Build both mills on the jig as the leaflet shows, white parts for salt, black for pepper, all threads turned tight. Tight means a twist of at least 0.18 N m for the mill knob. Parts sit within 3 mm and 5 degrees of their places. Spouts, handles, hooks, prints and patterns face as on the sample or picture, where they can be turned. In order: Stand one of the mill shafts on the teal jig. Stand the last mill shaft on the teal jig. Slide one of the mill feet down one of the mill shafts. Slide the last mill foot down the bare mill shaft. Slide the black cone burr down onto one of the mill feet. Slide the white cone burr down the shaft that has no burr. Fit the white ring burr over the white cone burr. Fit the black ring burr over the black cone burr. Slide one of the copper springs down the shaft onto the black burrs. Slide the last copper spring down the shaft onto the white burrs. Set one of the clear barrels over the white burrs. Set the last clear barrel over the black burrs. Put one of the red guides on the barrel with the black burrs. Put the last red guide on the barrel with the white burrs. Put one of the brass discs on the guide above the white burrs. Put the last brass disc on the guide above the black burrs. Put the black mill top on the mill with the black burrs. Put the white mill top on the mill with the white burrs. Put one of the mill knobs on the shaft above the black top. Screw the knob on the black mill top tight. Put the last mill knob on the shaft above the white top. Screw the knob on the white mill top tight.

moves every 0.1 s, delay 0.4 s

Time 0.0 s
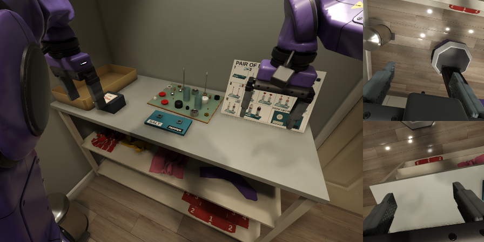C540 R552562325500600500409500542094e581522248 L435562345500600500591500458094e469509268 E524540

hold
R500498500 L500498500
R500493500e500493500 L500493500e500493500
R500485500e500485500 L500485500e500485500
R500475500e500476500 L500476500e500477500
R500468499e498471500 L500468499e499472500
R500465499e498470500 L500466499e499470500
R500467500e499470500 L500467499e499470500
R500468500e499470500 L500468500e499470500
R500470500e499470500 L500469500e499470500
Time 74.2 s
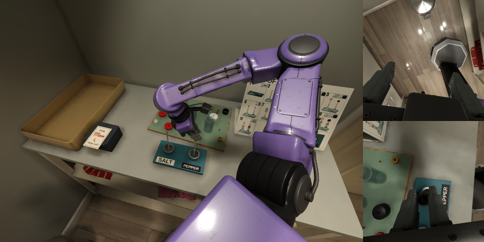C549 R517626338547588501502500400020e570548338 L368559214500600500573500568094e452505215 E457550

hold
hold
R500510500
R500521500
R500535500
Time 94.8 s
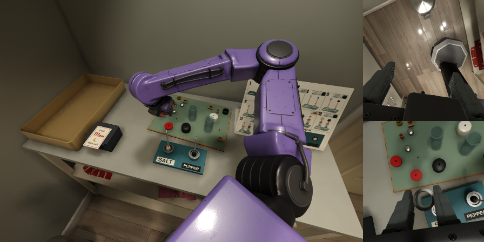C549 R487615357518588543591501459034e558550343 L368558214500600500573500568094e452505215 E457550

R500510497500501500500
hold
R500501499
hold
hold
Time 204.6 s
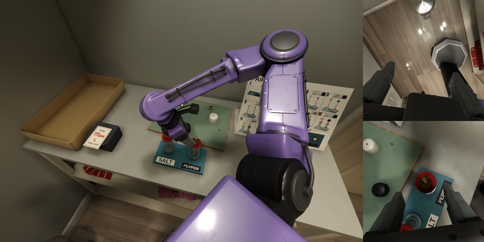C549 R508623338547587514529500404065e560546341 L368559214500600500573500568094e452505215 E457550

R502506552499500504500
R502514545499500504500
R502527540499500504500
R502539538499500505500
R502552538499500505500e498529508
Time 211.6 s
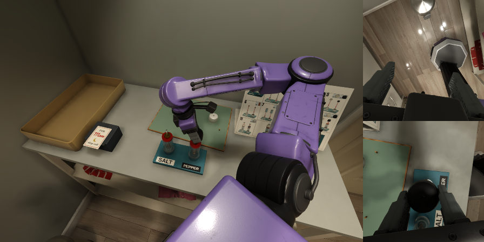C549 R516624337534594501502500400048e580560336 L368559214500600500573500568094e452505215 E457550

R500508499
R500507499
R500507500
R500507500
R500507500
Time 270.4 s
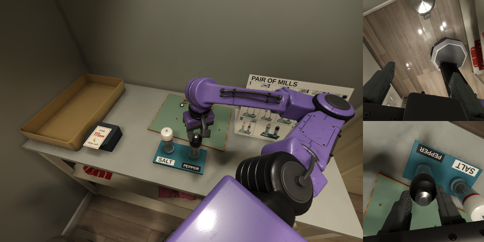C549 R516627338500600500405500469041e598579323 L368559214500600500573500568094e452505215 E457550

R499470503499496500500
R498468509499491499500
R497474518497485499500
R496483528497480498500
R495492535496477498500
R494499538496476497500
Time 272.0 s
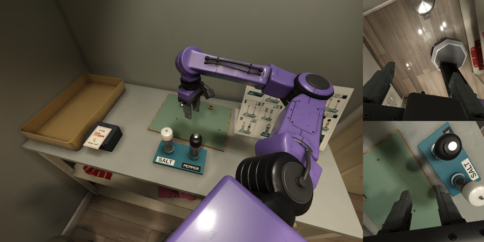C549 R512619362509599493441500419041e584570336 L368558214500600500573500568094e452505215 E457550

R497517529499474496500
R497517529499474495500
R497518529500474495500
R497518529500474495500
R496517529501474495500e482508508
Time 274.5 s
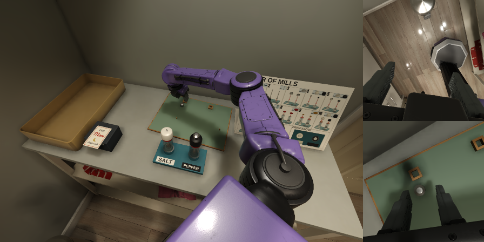C549 R504652422522591534585499447041e550579348 L368558214500600500573500568094e452505215 E457550

R500501500
hold
hold
R500507500
R499513500
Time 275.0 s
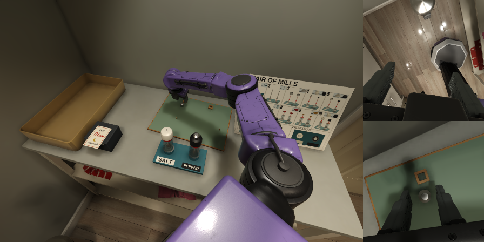C549 R503656424521591537588500452041e549580348 L368558214500600500573500568094e452505215 E457550

R500520500
R500522500
R500521500
R500517500
R500511500
Re499505499
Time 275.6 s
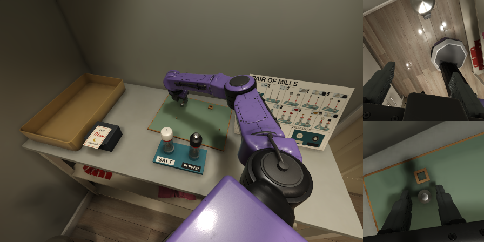C549 R503660424520591537588500452041e547582348 L368558214500600500573500568094e452505215 E457550

hold
R500501499500500500477
hold
R500500500
hold
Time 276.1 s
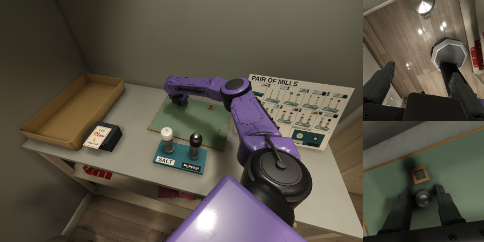C549 R503665424521591537588500452041e546584348 L368558214500600500573500568094e452505215 E457550

hold
R500500500500500500490
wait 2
R500489500
R500479498
R498468492500499500500
R496463482500498500500
R493463467500496500500e532483497
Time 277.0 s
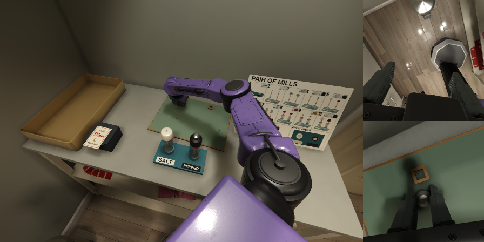C549 R503666424521591537588500452024e546585348 L368559214500600500573500568094e452505215 E457550

R491465453500495500500e535485496
R489466442500495500500e536486494
R487466436500494500500e533486493
R487463434499494500500e528487494
R487460435499494500500e523488493
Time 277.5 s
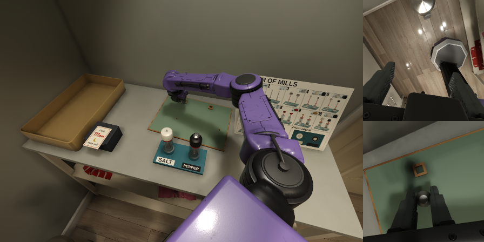C549 R502653417519590538589500455024e555579347 L368558214500600500573500568094e452505215 E457550

R487456437499494500500
R488452440500493499500
R488451441500493499500
R488453440500493499500
R488458437499494499500
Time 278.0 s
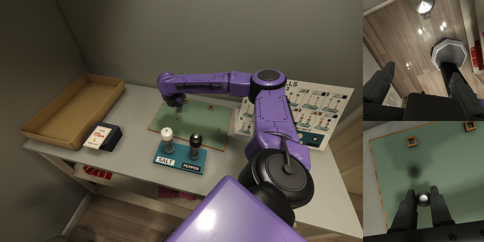C549 R497639393515591539593501462024e566574345 L368559214500600500573500568094e452505215 E457550

R487463435499494500500
R486470433499494500500
R487478433500494500500e487488503
R489489440
R491499450500497499500
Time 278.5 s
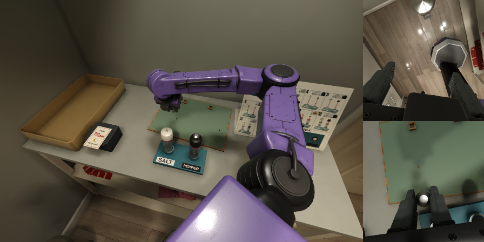C549 R492622370512590541596501470024e569568343 L368559214500600500573500568094e452505215 E457550

R493509467499498499500
R496516480
R498515491
hold
hold
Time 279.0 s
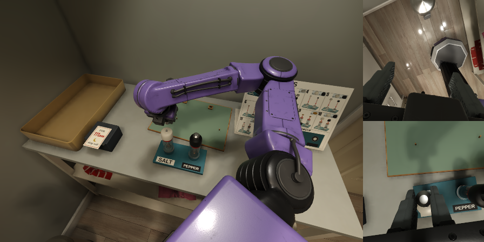C549 R488617350510590542597501476024e565565344 L368559214500600500573500568094e452505216 E457550

hold
hold
hold
R499501500
R499501500500500501500
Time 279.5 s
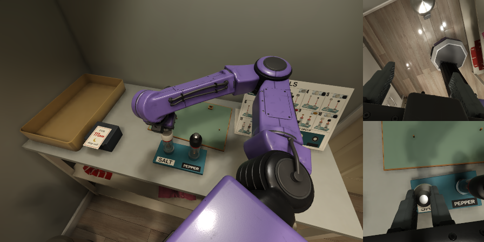C549 R487621346510591541597500477024e562565345 L368559214500600500573500568094e452505215 E457550

R499503500
R500503500
R500505500
R500505500
R500506500
R500506500
R500507500
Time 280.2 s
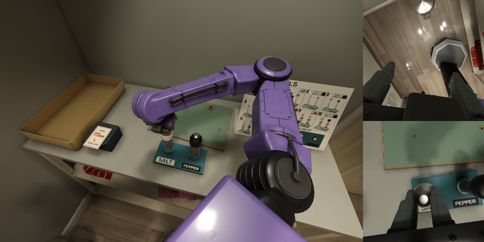C549 R487622346509591541597500477024e562565345 L368559214500600500573500568094e452505215 E457550

R500506500
R500505500
R500500500
hold
hold
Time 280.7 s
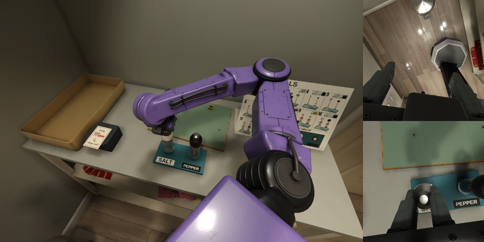C549 R487624346509591541597501477024e562566345 L368559214500600500573500568094e452505215 E457550

hold
hold
hold
R500500499500500500510
hold
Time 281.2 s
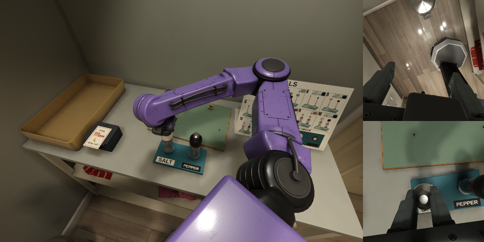C549 R487625347509591541597501477024e562566345 L368559214500600500573500568094e452505215 E457550

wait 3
R500499500496500501500
R500499499490500502500
R500500499485500503500
R500501498482500504500
R500502499481500505500
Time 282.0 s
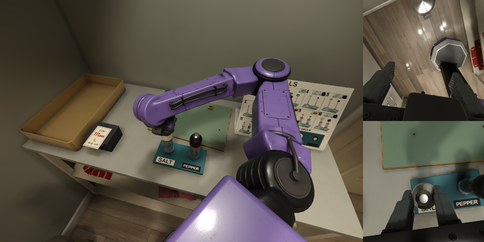C549 R487625346509591541597501477034e562566345 L368559214500600500573500568094e452505215 E457550

R500502498480500505500
R500502498480500505500
R499502498480500505500
R499502498484500504500
R499501499
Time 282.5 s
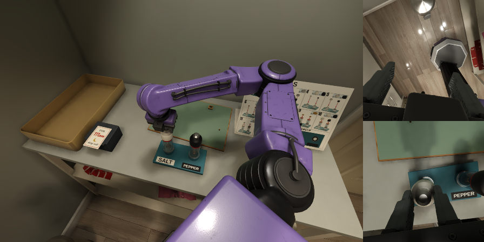C549 R487625346505597522597500476034e568568344 L368559214500600500573500568094e452505215 E457550

hold
hold
hold
R500500500500500500479
hold
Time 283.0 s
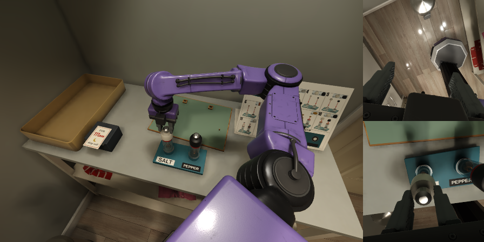C549 R486626345500600501597500477034e570569343 L368559214500600500573500568094e452505215 E457550

hold
hold
hold
R500500500500515500500
R501501500500535500500
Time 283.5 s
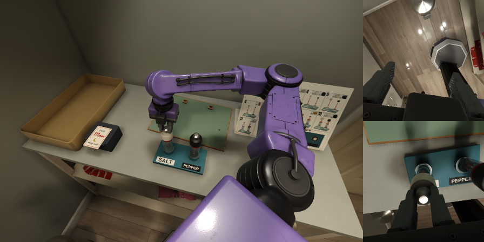C549 R486626345500600500597500477024e570569343 L368559214500600500573500568094e452505215 E457550

R501501500500555500500e500499500
R500501500500565500500
R500501500499570500500
R500501500499571500500
R500501500499572500500
R500501500500572500500
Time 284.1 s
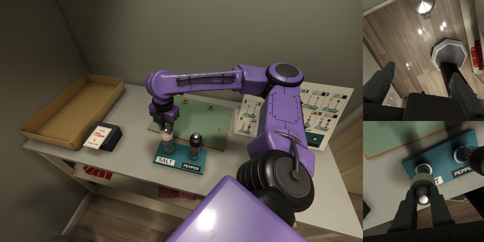C549 R487626345500600501578501437024e571569343 L368559214500600500573500568094e452505216 E457550

R500501500500572500500e499496500
R500501500500572500500
R501501500499572500500
R501501500499572500500
R500501500499572500500e501495499
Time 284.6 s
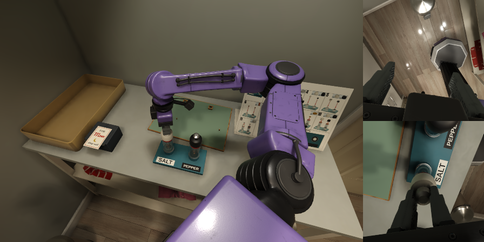C549 R486626345500600501496501400024e570566343 L368559214500600500573500568094e452505216 E457550

R500501499500573500500
R500501499500573500500
R500501500500572500500e501495499
R500501500500572501500
R500501500500571501500
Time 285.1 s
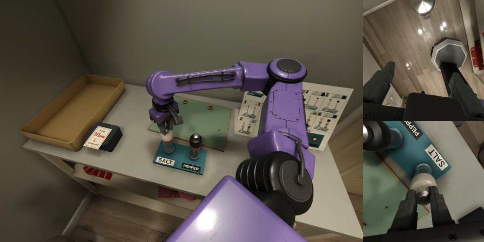C549 R487626345500600500422500437024e570564342 L368559214500600500573500568094e452505216 E457549

R500501500500557501500
R500500500500537500510
R500500500500518500508
R499500500500506500500
R500500500500485500500e501505501
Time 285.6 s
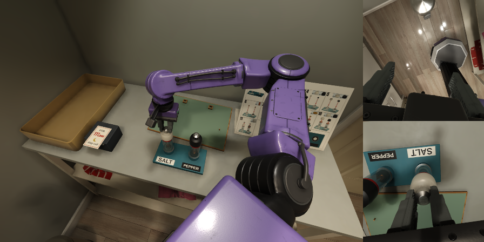C549 R487625345500600500403500526024e570562342 L368558214500600500573500568094e452505215 E457550

R500500500500461500500
R500500500500440500500
R500500500500427500500
R500500500500423500500e501509501
R500500500500421500500
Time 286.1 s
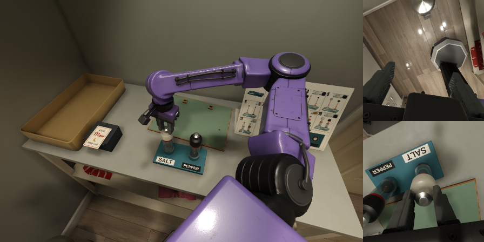C549 R487626345500600500409500542032e570561342 L368558214500600500573500568094e452505215 E457550

R500500500500420500500
R500500500500420500500
R500500500501420500500
R500500500501420500500e500508501
R500500500501420500500
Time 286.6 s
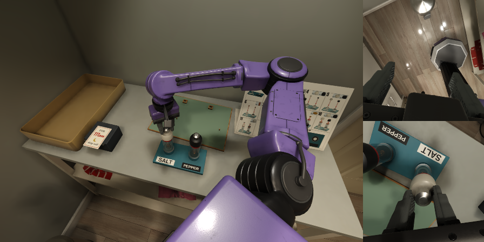C549 R487626345500600500413500451032e570564342 L368558214500600500573500568094e452505215 E457550

R500500500500420500500
R500500500500421500500
R500500500500421500500e499508501
R500500500501421500500
R500500500501420500500
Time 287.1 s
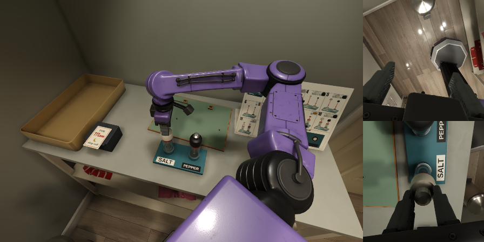C549 R487626345499600500509500400032e571567343 L368559214500600500573500568094e452505215 E457550

R501500500501420500500
R500500500500420500500
R500500500500420500500e501505500
R500500500500420500500
R500500500501420500500
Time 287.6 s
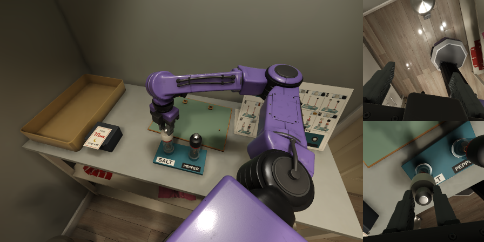C549 R486627345499600500590501457032e571569343 L368559214500600500573500568094e452505216 E457550

R500499500501421500500e500508501
R500499500501437500500
R500500499500460500500
hold
R500500500500493500500
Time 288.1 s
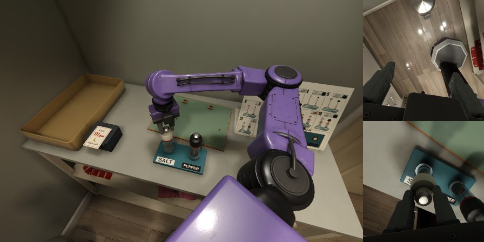C549 R487626345500600500588500548032e571570343 L368558214500600500573500568094e452505215 E457550

hold
hold
hold
R500500500500500500482
hold
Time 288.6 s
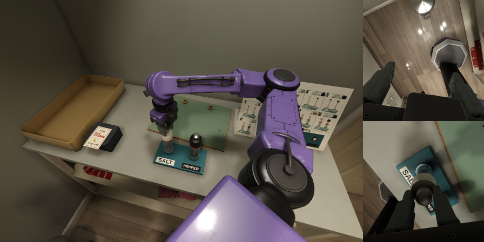C549 R486626345500600500558500582032e571572343 L368559214500600500573500568094e452505215 E457550

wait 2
R500500500500501500500
R500500500500517500500
R500500500500539500500
R500500500500561500500
R500500500500572500500
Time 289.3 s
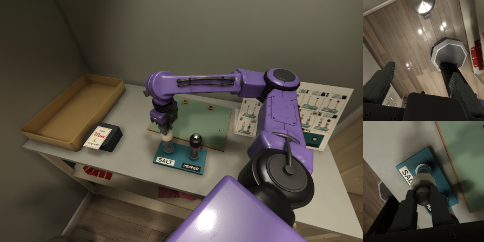C549 R487626345500600500557500582024e571572343 L368559214500600500573500568094e452505216 E457550

R500500500500577500500
R500500500500579500500e499497500
R500500500500580500500
R500500500500580500500
R500500500499580500500
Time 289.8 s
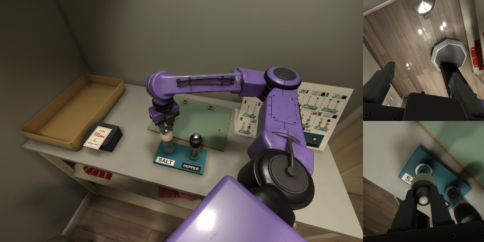C549 R487626345500600500593500536024e571570343 L368559214500600500573500568094e452505216 E457550

R500500500500580500500
R500500500500580501500e501494499
R500500499500580500500
R500500499500580501500
R500500500499580501500e501496499
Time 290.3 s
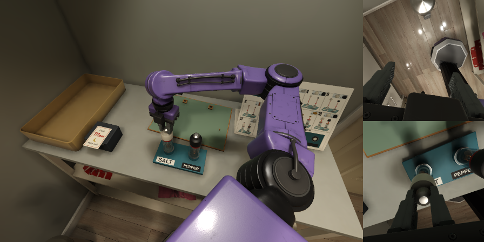C549 R487626345500600500578500438024e570568343 L368559214500600500573500568094e452505215 E457550

R500500500499580501500
R500500500499579500500
R500500500499579500500e498496500
R500500499500580500500
R500500499500580500500
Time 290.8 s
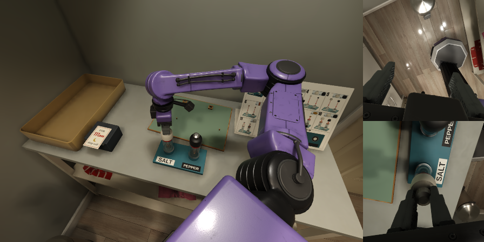C549 R487626345500600501486500401024e571566342 L368558214500600500573500568094e452505215 E457550

R500500499500580500500
R500500500499580501500e499495499
R500500500499579501500
R500500500500563501500
R500500500500541500510
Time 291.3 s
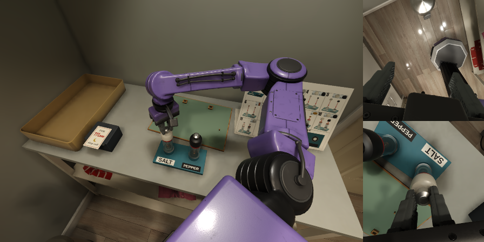C549 R487626345500600501407500463024e570563342 L368559214500600500573500568094e452505215 E457550

R500500500500520500509
R500500500500507500500
R500500500500485500500
R500500500500461500500
R500500500500439500500e501508501
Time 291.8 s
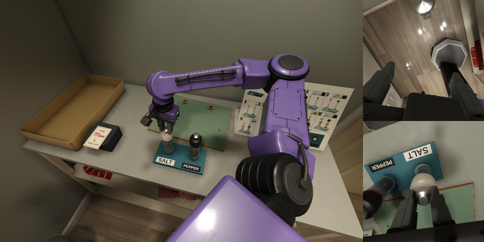C549 R487626345500600500409500542034e570562342 L368559214500600500573500568094e452505215 E457550

R500500500500427500500
R500500500500423500500
R500500500500421500500
R500499500500421500500
R500500500500420500500e500509501
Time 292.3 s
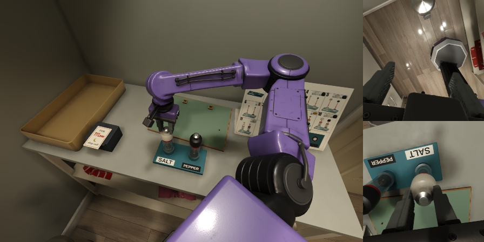C549 R487626345500600500402500520033e570562342 L368559214500600500573500568094e452505215 E457550

R500500500500420500500
R500500500500420500500
R500500500500420500500
R500500500501420500500
R500500500501420500500e500508501
